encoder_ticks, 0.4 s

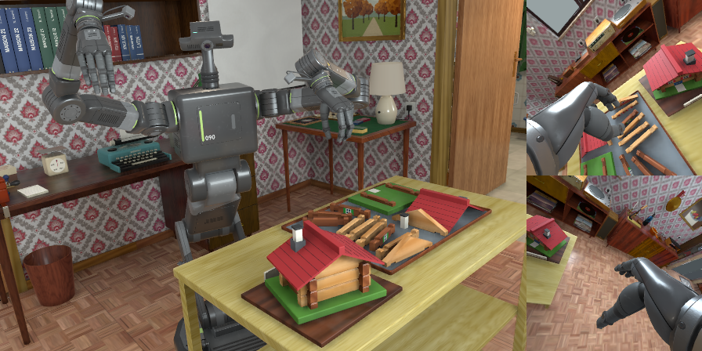R joints 122 56 -60 83 -97 113 -156, 433 -375 1338, 0 0 -100, 100 0 0, 96, tips 15 -12 123, 21 106 124, 4 106 125, -13 107 122, -28 104 102. L joints 99 44 -69 105 64 -103 68, 512 209 1141, 0 0 -100, -96 -28 0, 33, tips 15 -22 124, 24 -71 126, 6 -71 125, -10 -40 66, -21 -39 60. Torso joints 295. Base. Camera 1613 -444 1445, -89 34 -31, 38 92 -7
3440,2684,1361,2987,940,3336,274,96,15,-12,123,21,106,124,4,106,125,-13,107,122,-28,104,102,3174,2545,1266,3239,2781,876,2825,33,15,-22,124,24,-71,126,6,-71,125,-10,-40,66,-21,-39,60,295,0,0,2048

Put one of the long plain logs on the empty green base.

3440,2684,1361,2987,940,3336,274,96,15,-12,123,21,106,124,4,106,125,-13,107,122,-28,104,102,3050,2644,1235,3360,2694,918,2934,29,15,-25,124,24,-67,125,6,-69,125,-10,-40,66,-21,-38,60,295,0,0,2048
